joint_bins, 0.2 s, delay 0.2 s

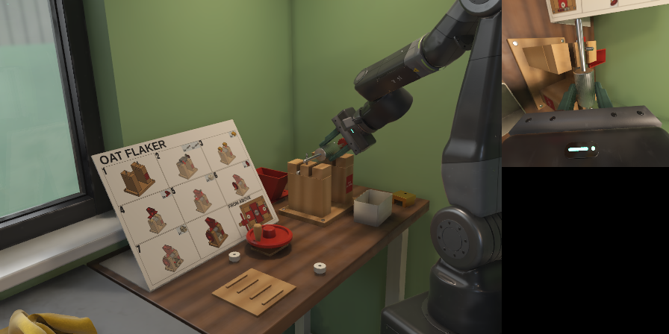R joints 2 7 107 44 26 33, 511 8 177, 71 28 -65, 60 25 76, 36. Torso joints 358. Base. Camera -449 699 503, 86 -41 -30, -44 -90 -5

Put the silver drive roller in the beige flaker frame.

129 130 128 132 128 123 59 128 128 128 128
